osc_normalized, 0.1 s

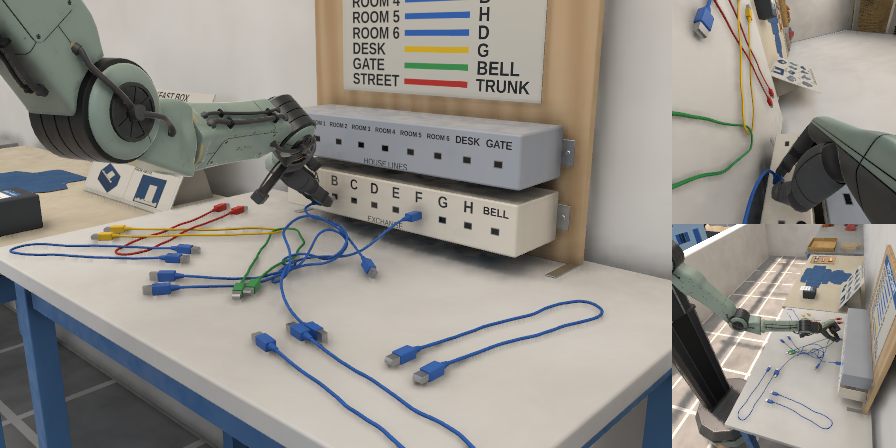R 736 413 76, 70 13 -70, 0 98 18, 4, tips 16 36 149, 22 65 151, 8 54 76, -14 51 68. Base. Camera 96 -609 366, 53 80 -27, 83 -56 -2

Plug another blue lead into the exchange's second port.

[0.015, 0.003, 0.006, 0.000, 0.000, 0.000, 1.00, 0.000, 0.000, 0.000, 0.000, 0.000, 0.000, 0.000, 0.000, 0.000, 0.000, 0.000, 0.000, 0.000, 0.000, 0.000]
